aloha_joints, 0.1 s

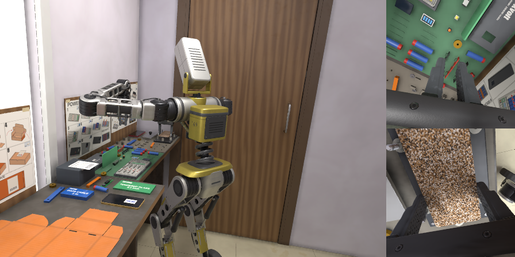R joints 82 26 -88 74 -97 86 -83, 531 -133 50, 1 -1 -100, -75 -67 0, 74. L joints 97 73 -77 128 -75 104 27, 320 280 202, 0 0 -100, 50 87 0, 18. Torso joints 366. Base. Camera -975 825 515, 76 -61 -23, -61 -79 7
[1.700, 1.283, -1.348, 2.237, -1.317, 1.818, 0.471, 0.16, 1.427, 0.450, -1.536, 1.294, -1.696, 1.509, -1.454, 0.67, 0.366, 0.000, 0.000, 0.000]

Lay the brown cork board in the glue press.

[1.700, 1.282, -1.348, 2.237, -1.317, 1.818, 0.471, 0.16, 1.420, 0.450, -1.539, 1.293, -1.701, 1.500, -1.454, 0.61, 0.366, 0.000, 0.000, 0.000]
